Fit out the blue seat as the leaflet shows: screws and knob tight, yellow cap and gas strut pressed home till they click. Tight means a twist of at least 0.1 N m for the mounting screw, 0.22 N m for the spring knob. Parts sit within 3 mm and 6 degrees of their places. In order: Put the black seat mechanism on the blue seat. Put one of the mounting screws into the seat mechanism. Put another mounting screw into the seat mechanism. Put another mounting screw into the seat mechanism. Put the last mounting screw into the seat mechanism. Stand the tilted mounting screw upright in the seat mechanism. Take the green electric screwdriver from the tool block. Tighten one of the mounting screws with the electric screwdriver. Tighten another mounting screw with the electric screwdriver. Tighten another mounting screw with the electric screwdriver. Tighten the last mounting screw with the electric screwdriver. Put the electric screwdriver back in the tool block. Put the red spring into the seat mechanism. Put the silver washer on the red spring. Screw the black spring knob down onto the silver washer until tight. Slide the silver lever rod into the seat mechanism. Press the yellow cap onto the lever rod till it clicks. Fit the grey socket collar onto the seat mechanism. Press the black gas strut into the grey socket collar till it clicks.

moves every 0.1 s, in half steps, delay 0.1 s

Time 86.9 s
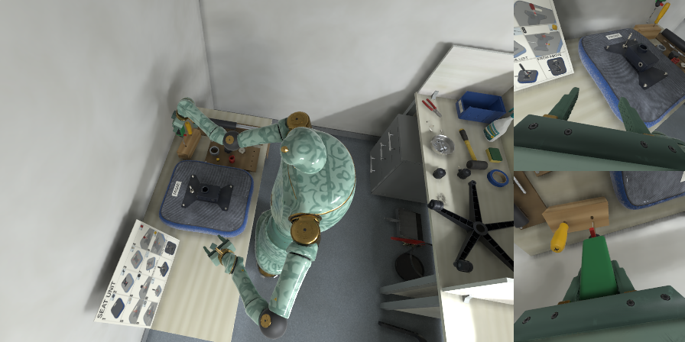C562 R400816486459590510478501402042e481774438 L458832333449564557575501566072e521759250

Re514532529
Re514530531
R503498501e513528533
Re514524535
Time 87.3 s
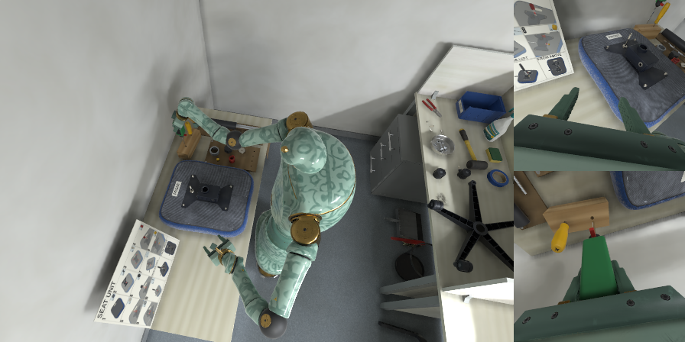C562 R400816486459590510478501402042e484782446 L458832333449564557575501566072e521759250

R501496502e514520540
R501496502e515518542
Re514516544
R501496502e515510546
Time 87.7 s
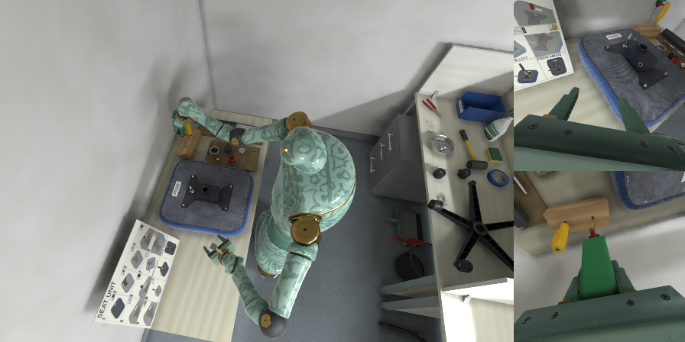C562 R400816486458590510478501402042e487786455 L458832333449564557575501566072e521759250

Re515506546
Re516502548
Re515496550
R501494502e515492550
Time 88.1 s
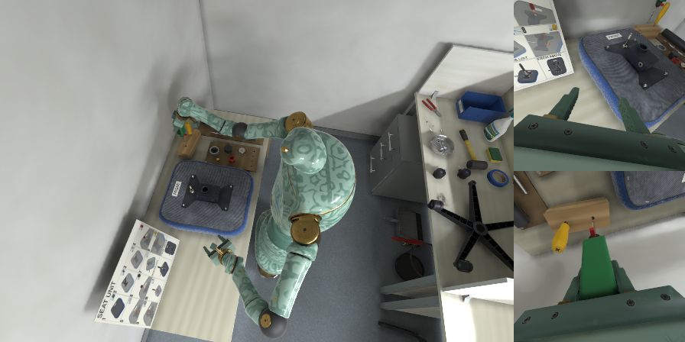C562 R400816486458590510479501402042e491787465 L458832333449564557575501566072e521759250

R502494504e514488549
Re512482550
Re511476548
Re510472546
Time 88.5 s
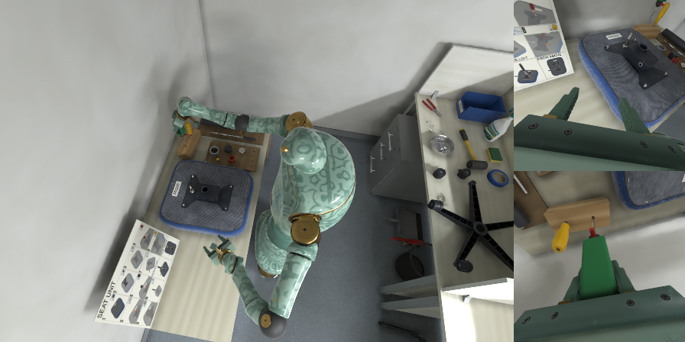C562 R400816486458590510479501402042e493784473 L458832333449564557575501566072e521759250

R517492485500490500500e522490543
R548490456501472502500e544524541
R567490431501460502500e553540537
R572490427500456500500
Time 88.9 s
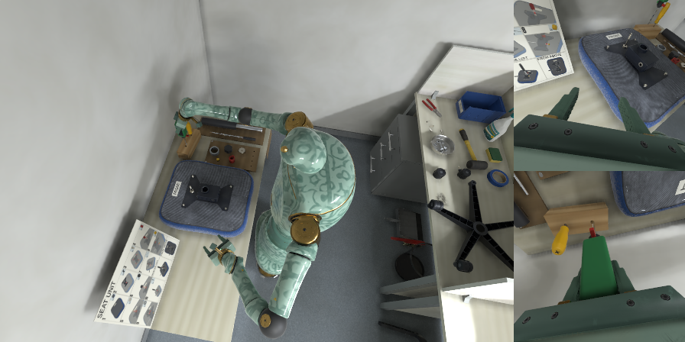C562 R407816480457590504492501400042e502786485 L458832333449564557575501566072e521759250

R572492427500454500500
R572490427500454500500e542510533
R573490426500454500500e539504531
R573492426500454500500
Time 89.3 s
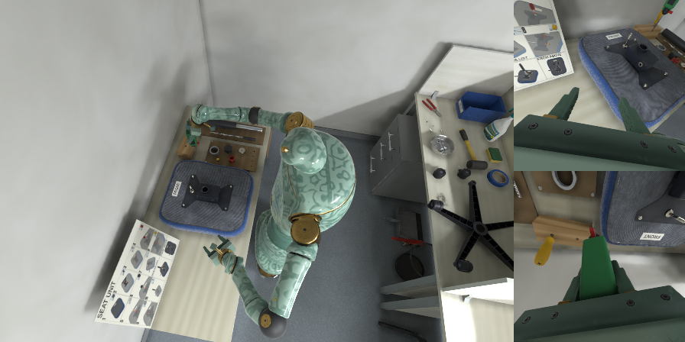C562 R423815463458590490526501403042e511790492 L458832333449564557575501566072e521759250

R573492426500454500500
R573492426500454500500
R573490429498454501500
R574490428498454501500
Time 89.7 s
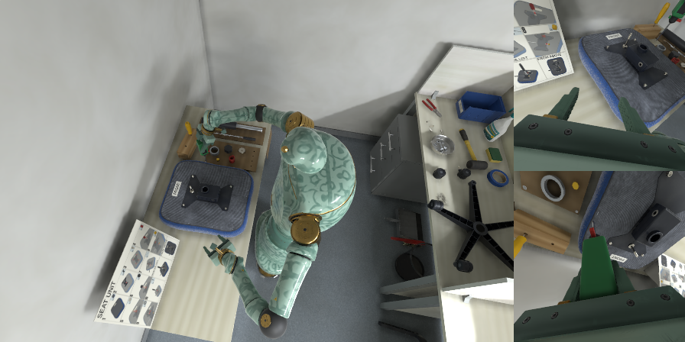C562 R440814447465591477557501418042e517791495 L458832333449564557575501566072e521759250

R574492428500456500500
R574492428500454500500e505510496
R574490428500454500500
R574492428501454502500
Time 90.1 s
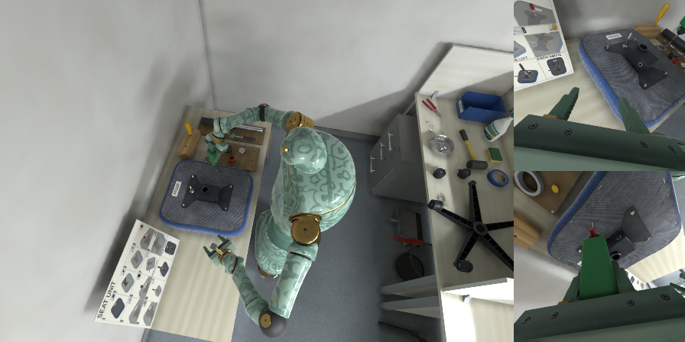C562 R455814433474591467579500438042e519792496 L458832333449564557575501566072e521759250

R573492430499456503500
R576492427498454501500e486512480
R560492443500464500500e484512479
R526492475e490504489
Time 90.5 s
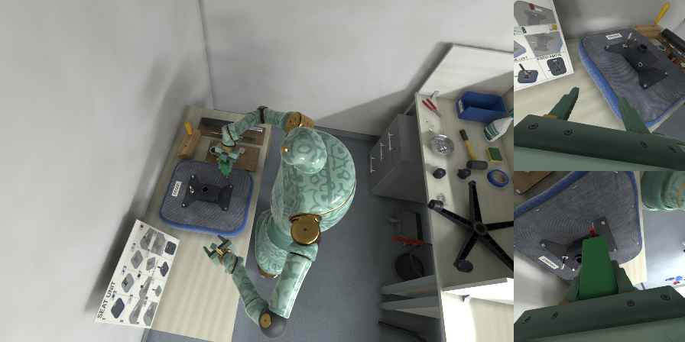C562 R472813418486591460595500468042e517794493 L458832333449564557575501566072e521759250

R502494495499496503500e496500497
R498496501498498501500
hold
hold
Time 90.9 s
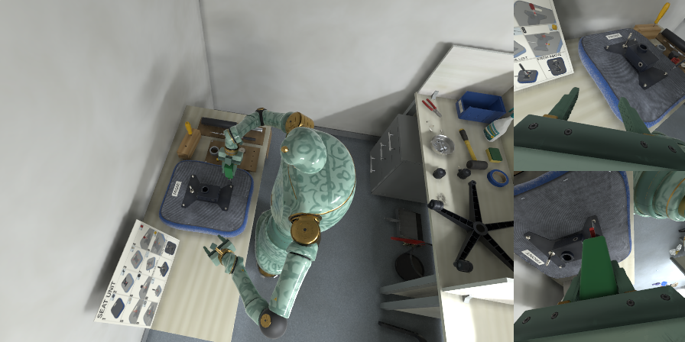C562 R475813415489591459597500475042e516795492 L458832333449564557575501566072e521759250

R499508494499500503500
R499518487
R500516491
R501512497
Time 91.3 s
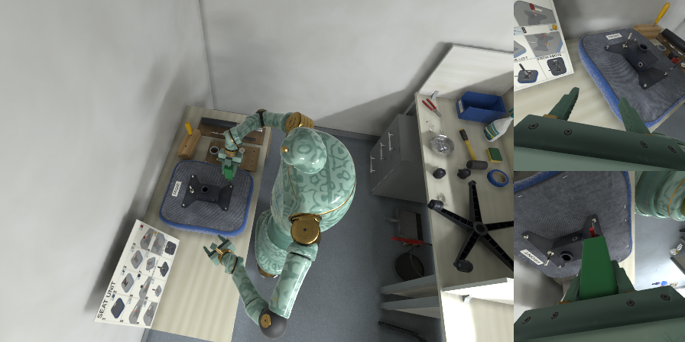C562 R475815413489590459597501476042e517797490 L458832333449564557575501566072e521759250

R500510500
R501510502
hold
hold
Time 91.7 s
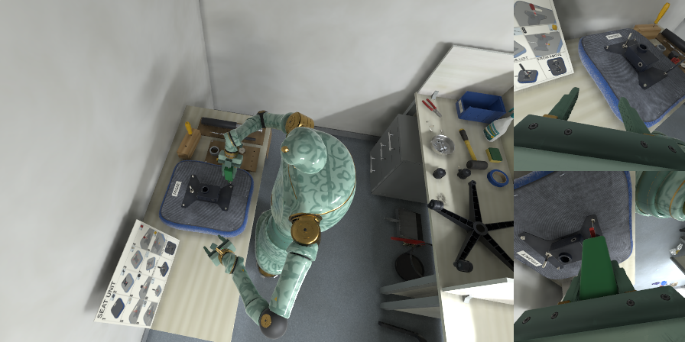C562 R475817413488590458597501475042e518798490 L458832333449564557575501566072e521759250

R498510501
hold
hold
hold
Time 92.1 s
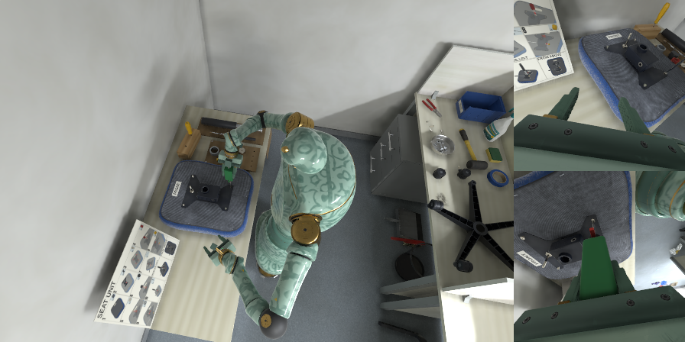C562 R475817413489590458597501475042e518798490 L458832333449564557575501566072e521759250

hold
hold
hold
hold
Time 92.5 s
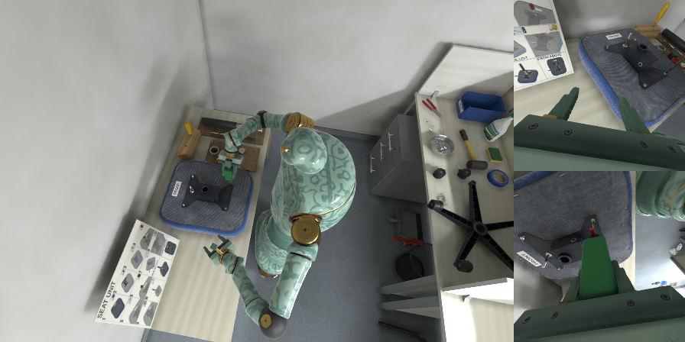C562 R475817413489590458597501475042e518798490 L458832333449564557575501566072e521759250

hold
R500508500
hold
R501508502
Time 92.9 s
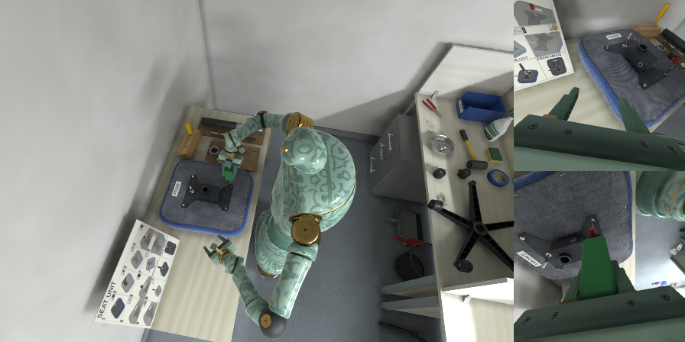C562 R475817413489590458597501475042e518798490 L458832333449564557575501566072e521759250

hold
R498508501
R498508501
hold
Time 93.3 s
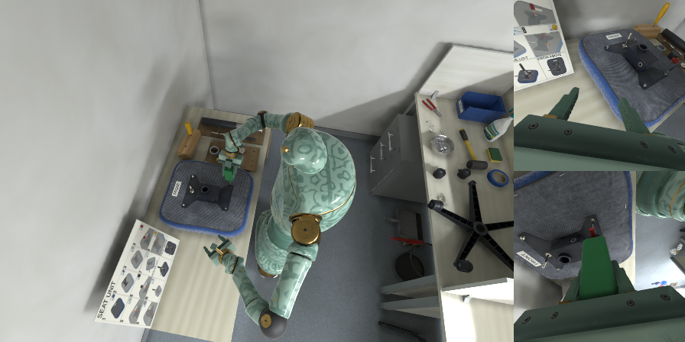C562 R475818413489590458597501476042e519799490 L458832333449564557575501566072e521759250

hold
R501508502
hold
R500508500
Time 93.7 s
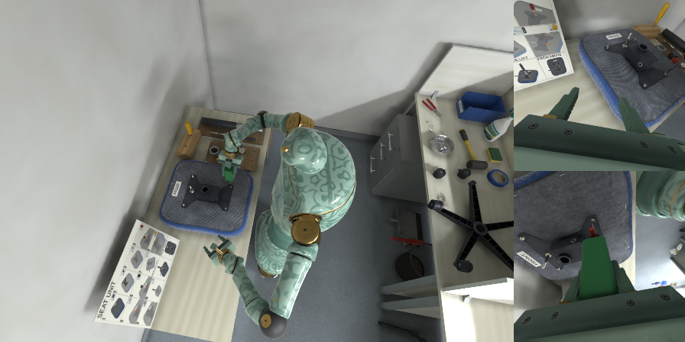C562 R475818413489590458597501476042e519799490 L458832333449564557575501566072e521759250

R498508501
hold
hold
R500508500
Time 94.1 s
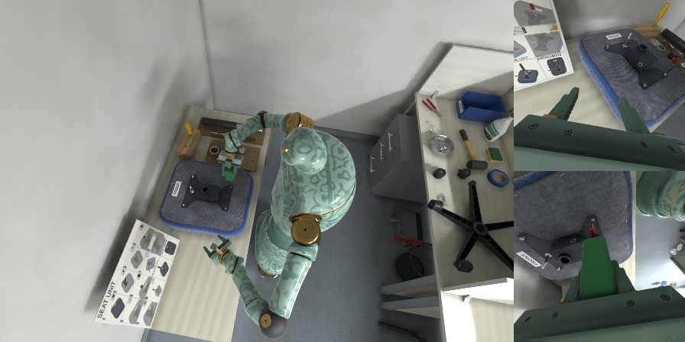C562 R475818413489590458597501476042e519799490 L458832333449564557575501566072e521759250

hold
hold
hold
R499508503
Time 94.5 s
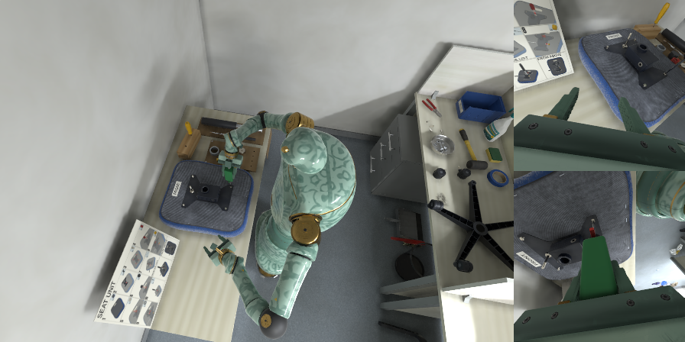C562 R475818413489590458597501476042e519799490 L458832333449564557575501566072e521759250

hold
hold
R500508500
hold
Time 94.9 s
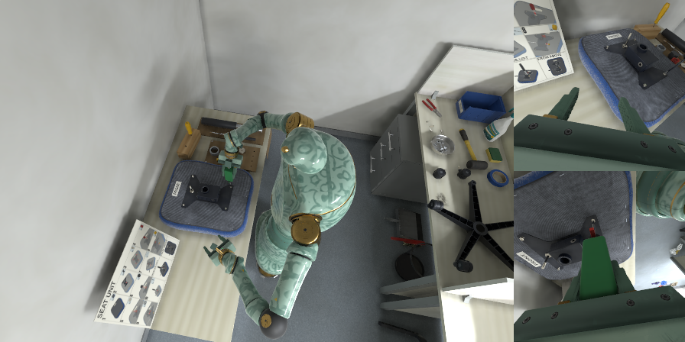C562 R475818413489590458597501476042e519799490 L458832333449564557575501566072e521759250

R500506500501500502500
hold
hold
hold
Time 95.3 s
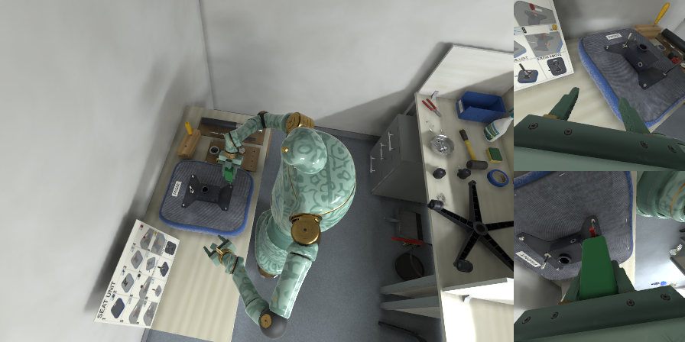C562 R475818413489590458597501476042e519799490 L458832333449564557575501566072e521759250

hold
hold
hold
R498510501
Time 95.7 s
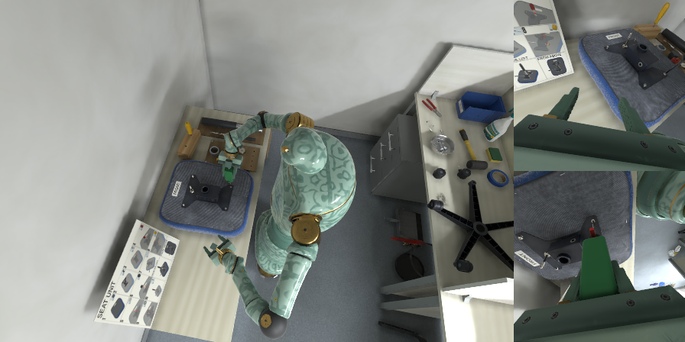C562 R475818413489590458597501477042e519799490 L458832333449564557575501566072e521759250

R498512501
hold
hold
R498504501
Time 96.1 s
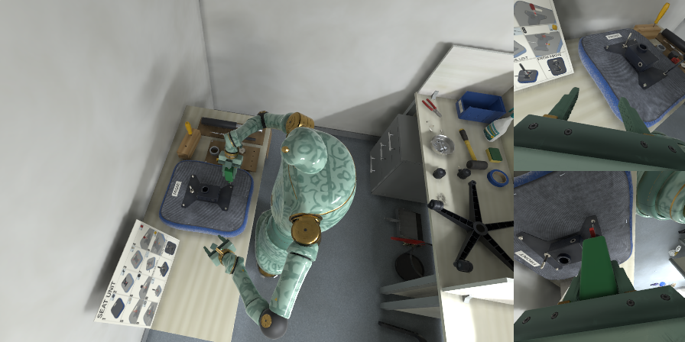C562 R475818413489590458597501477042e519799490 L458832333449564557575501566072e521759250

R500496500500500500500
R500494500500490500500
R502490499501480502500e493500494
R504476498501484502500e488492497
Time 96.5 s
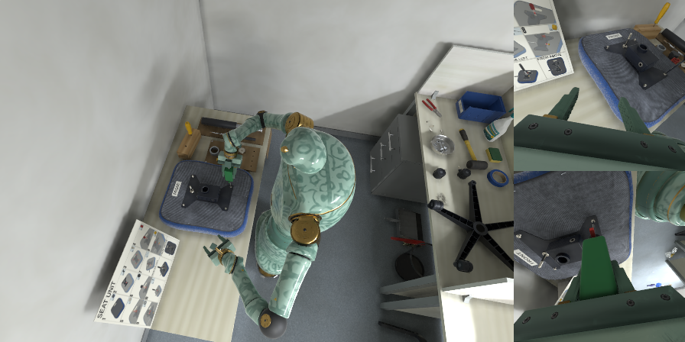C562 R475818413492590458598501482042e518798490 L458832333449564557575501566072e521759250

R501468493e478484499
R492474460500500500500
R487488420500502500500
R483492402
